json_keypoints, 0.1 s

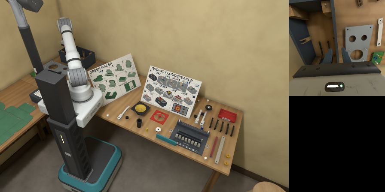R 556 478 966, -1 0 -100, -99 10 1, 30. Base. Camera -787 -756 2012, 69 24 -68, 37 -93 5
{"arm": {"points": [557.4, 478.9, 1086.2, 581.3, 475.9, 966.0, 531.5, 481.0, 966.4]}, "base": [0.0, 0.0, 0.000]}

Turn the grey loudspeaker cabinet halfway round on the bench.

{"arm": {"points": [557.6, 479.5, 1080.4, 581.6, 476.5, 960.2, 531.8, 481.5, 960.6]}}
